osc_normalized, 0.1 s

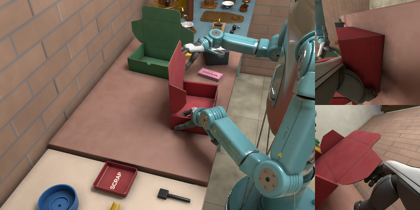R 527 -171 109, 45 57 -69, 42 54 73, 50, tips 15 14 124, 21 79 126, 4 79 125. L 454 103 27, 77 7 -64, -1 99 10, 15, tips 16 -31 125, 21 -60 126, 5 -61 126. Base. Camera 215 942 849, 28 -72 -64, -95 -32 -5

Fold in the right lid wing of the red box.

[-0.085, -0.019, 0.003, 0.000, 0.000, 0.000, -0.04, 0.000, 0.000, 0.000, 0.000, 0.000, 0.000, 0.000, 0.000, 0.000, 0.000, 0.000, -0.002, 0.000, 0.000, 0.000, 0.91, -0.003, -0.009, 0.003, 0.000, 0.012, 0.002, 0.000, 0.013, 0.002, 0.000, 0.000, 0.000]
